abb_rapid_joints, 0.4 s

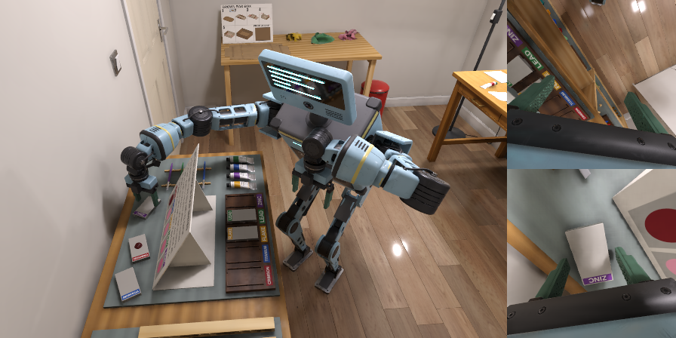R joints 135 34 -109 40 -74 87 165, 687 -414 48, -1 0 -100, -34 94 1, 72. L joints 153 39 -85 117 -61 99 -98, 407 144 214, 0 0 -100, 0 100 0, 110. Torso joints 255. Base. Camera 1126 538 972, -58 -52 -63, -66 75 -1
T_ROB_R: MoveAbsJ [134.9,33.8,-108.8,40.5,-74.4,87.0,165.1], vmax, fine, tool0;
T_ROB_R: g_MoveTo 71.6;
T_ROB_L: MoveAbsJ [152.7,38.9,-84.9,117.0,-61.4,99.3,-98.5], vmax, fine, tool0;
T_ROB_L: g_MoveTo 110.0;
Set_torso [255.3];
Set_base [0.0,0.0,0.0];

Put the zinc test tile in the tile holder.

T_ROB_R: MoveAbsJ [133.2,34.4,-108.8,41.4,-74.7,85.1,165.4], vmax, fine, tool0;
Set_base [0.1,0.0,0.0];
